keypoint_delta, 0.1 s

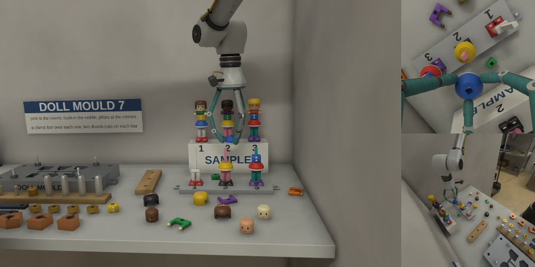R 83 208 936, 0 100 0, -35 0 94, 37, tips 0 -23 199, 22 13 199, -22 13 199. Base. Camera 344, -1 20 98, 100 3 0

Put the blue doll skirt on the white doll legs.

R425486482490500510505501484t500506498i491494497m508495498
